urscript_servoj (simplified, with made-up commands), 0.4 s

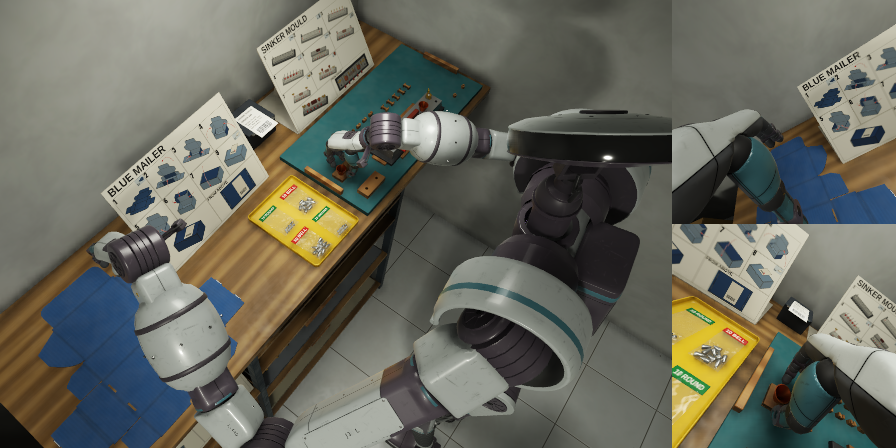R joints 18 43 -23 122 20 -80 44, 571 -269 55, 1 0 -100, 99 -11 1, 23, tips 21 27 153, 23 88 155, 8 54 93. L joints 46 43 -17 102 41 -89 21, 728 371 265, 0 0 -100, -100 0 0, 119, tips 21 13 152, 30 -130 154, 6 -130 154. Torso joints 566. Base. Camera 91 633 1342, 26 -47 -84, -86 -52 3
right: servoj([0.3103, 0.7565, -0.4100, 2.1243, 0.3459, -1.3936, 0.7732])
right: rq_move(205)
right: set_thumb([0.021, 0.027, 0.153])
right: set_index([0.023, 0.088, 0.155])
right: set_middle([0.008, 0.054, 0.093])
left: servoj([0.8046, 0.7437, -0.3012, 1.7837, 0.7150, -1.5588, 0.3647])
left: rq_move(0)
left: set_thumb([0.021, 0.013, 0.152])
left: set_index([0.030, -0.130, 0.154])
left: set_middle([0.006, -0.130, 0.154])
set_torso([0.566])
set_base([0.000, 0.000, 0.0000])

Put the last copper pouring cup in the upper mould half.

right: rq_move(222)
right: set_thumb([0.021, 0.032, 0.153])
right: set_index([0.023, 0.082, 0.155])
set_base([0.000, 0.000, 0.0001])
